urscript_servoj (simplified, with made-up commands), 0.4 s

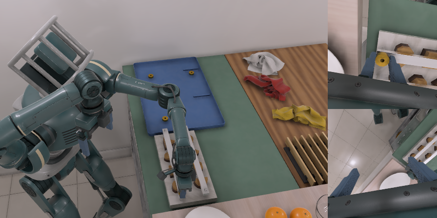R joints 156 32 -111 95 -35 104 -121, 325 -136 443, 0 0 -100, 0 100 0, 110. L joints 88 13 -92 69 -90 87 -89, 539 36 88, 0 -1 -100, -57 82 -1, 29. Torso joints 385. Base. Camera 837 -689 1239, -34 65 -68, 88 47 0
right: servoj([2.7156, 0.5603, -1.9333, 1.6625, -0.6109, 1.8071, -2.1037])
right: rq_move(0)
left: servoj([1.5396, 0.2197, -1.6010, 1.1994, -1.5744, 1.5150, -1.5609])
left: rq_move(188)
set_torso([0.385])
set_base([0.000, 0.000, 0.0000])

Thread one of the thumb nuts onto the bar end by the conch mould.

right: servoj([2.7146, 0.5589, -1.9335, 1.6606, -0.6112, 1.8074, -2.1045])
left: servoj([1.5388, 0.2163, -1.6025, 1.1903, -1.5783, 1.5189, -2.5133])
left: rq_move(214)
